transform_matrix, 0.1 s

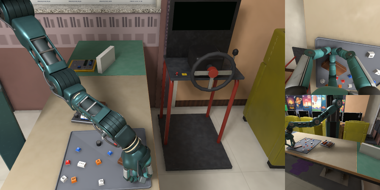R 197 -591 822, 0 0 -100, -58 82 0, 5, tips 0 -14 152, 4 2 151, -12 7 152. Base. Camera -61 -949 1495, 50 64 -58, 79 -62 1
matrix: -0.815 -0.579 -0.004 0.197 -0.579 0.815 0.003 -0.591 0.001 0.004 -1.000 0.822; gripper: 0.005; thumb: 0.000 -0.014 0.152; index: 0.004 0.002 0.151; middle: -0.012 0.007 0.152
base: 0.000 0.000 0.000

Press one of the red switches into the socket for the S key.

matrix: -0.816 -0.579 -0.004 0.197 -0.579 0.816 0.002 -0.591 0.002 0.004 -1.000 0.830; gripper: 0.000; thumb: 0.000 -0.010 0.151; index: 0.003 0.002 0.150; middle: -0.008 0.004 0.150
